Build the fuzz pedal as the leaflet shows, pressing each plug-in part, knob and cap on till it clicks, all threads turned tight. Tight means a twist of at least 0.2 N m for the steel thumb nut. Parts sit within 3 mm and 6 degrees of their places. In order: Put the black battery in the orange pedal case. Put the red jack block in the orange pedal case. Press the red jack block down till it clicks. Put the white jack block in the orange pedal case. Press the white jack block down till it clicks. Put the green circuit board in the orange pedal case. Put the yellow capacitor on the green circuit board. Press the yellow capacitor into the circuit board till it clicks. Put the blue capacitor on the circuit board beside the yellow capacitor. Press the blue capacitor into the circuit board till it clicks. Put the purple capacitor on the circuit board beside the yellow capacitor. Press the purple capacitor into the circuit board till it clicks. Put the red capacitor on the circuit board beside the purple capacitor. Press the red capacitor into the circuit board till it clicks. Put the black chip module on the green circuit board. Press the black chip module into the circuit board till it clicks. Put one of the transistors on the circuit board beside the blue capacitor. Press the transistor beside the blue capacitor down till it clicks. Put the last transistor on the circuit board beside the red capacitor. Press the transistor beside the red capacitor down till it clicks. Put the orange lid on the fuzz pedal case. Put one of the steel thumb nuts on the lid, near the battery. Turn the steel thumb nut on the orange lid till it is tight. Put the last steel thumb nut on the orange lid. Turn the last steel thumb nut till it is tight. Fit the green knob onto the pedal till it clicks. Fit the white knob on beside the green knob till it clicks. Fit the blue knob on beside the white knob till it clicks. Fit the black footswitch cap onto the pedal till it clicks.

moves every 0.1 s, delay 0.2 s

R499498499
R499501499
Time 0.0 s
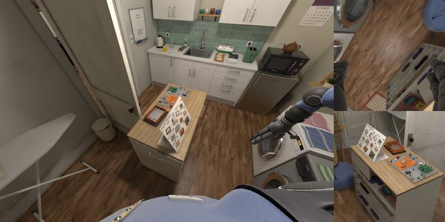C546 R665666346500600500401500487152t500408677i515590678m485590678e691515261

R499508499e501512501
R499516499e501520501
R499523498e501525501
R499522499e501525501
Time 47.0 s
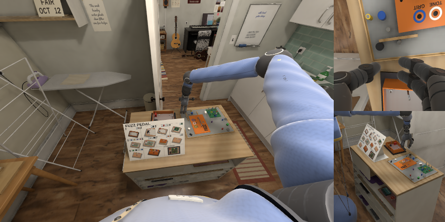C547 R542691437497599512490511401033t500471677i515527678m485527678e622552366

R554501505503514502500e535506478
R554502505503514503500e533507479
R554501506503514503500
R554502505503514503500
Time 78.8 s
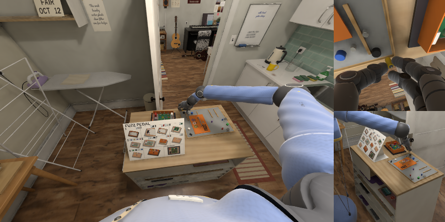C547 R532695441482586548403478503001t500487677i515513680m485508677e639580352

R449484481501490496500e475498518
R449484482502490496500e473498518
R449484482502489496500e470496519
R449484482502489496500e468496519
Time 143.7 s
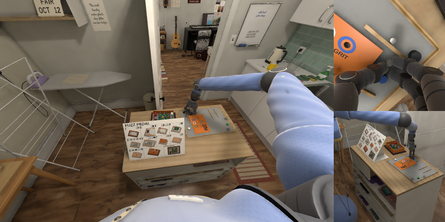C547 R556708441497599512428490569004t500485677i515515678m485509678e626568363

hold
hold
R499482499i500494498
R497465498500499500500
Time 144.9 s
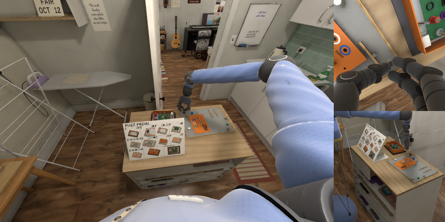C547 R532688434498599513408493538000t500488676i515514679m485508676e615554370

R449493484501478496500e463494514
R449494484501478496500e461494514
R448489486502478496500e458491513
R449493484501478496500e456495512
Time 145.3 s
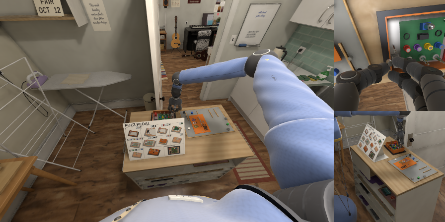C547 R511687427499599514400498506000t500488676i515514679m485508676e598551376

R449492485501478496500e457495510
R451495485501479496500e458495508
R465507489501485497500
R480515494500493499500
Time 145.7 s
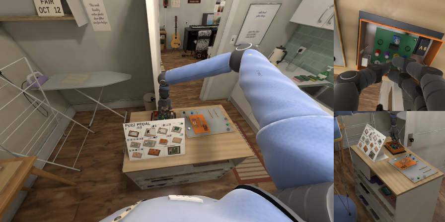C547 R489683421500599516404504473000t500488676i515514679m485508676e580547380

R493513496500497500500
hold
R500499499
Rt500503499i500493497
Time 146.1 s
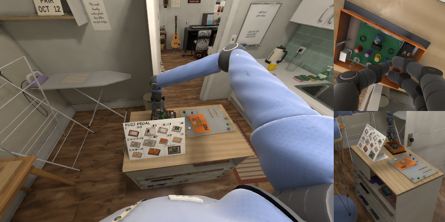C547 R482687418500599517408506462000t500488676i515514679m485508676e575549381

hold
hold
R499507499498501500500
R499516500496501500500
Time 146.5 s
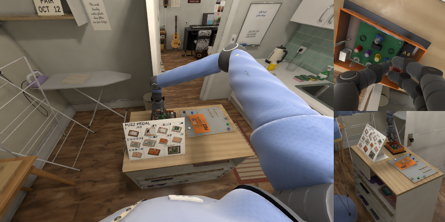C547 R482687418500599517408506462000t500488676i515514678m485508676e575550381

R499521500495501500500
R499520500495501501500e494514500
R500518500496501501500e494512500
R500514500497501500500e494514500
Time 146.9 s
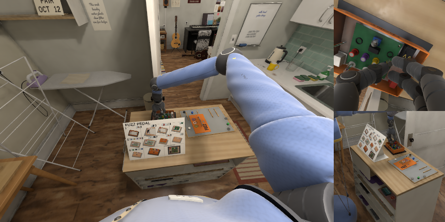C547 R481695419500599511407504463000t500488676i515514678m485508676e572556381

R499509499
R499504499
R499502498
hold
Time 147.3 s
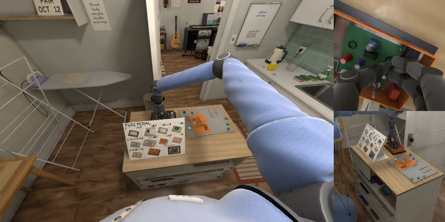C547 R482701419500600506407502464000t500488676i515514678m485508676e571559381

R498499497
R498499497499500501500
R499499499495500505500
R501500501491500508500
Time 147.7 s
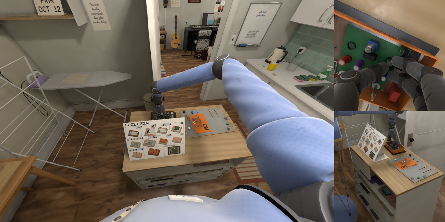C547 R481702418499600507407502464001t500487677i515513678m485508676e571560381

R503501502489500509500i500496498
R502500502491500508500t500503499i500497499
R500500501495500505500t500501500i500499500
R499499499498500502500t500499500i500501500m500501500
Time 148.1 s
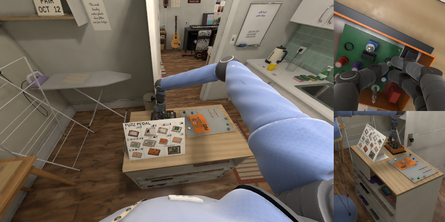C547 R482702419489599494407487465001t500487677i515513678m485508676e577564380

R497498498t500497500i500502500m500503500
R497497498t500496500i500503500m500504500
R497497499t500496500i500503500m500504500
Ri500501500m500503500
